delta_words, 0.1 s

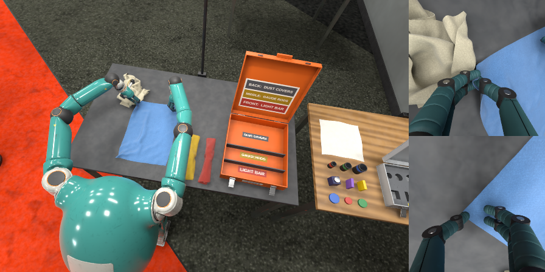R -123 1104 778, -4 100 3, -78 -1 -62, 25, tips 0 -22 146, 12 20 146, -12 20 146. L -365 1081 795, 33 94 11, 81 -22 -55, 0, tips 0 1 145, 12 -2 145, -12 -6 147. Base. Camera 1124, 4 89 46, 100 -5 0

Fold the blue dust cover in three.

R down 3 open 1t500500500i500500500m500500500 L tipaway 0 open 1t500472480i500520488m500524487 B500500500
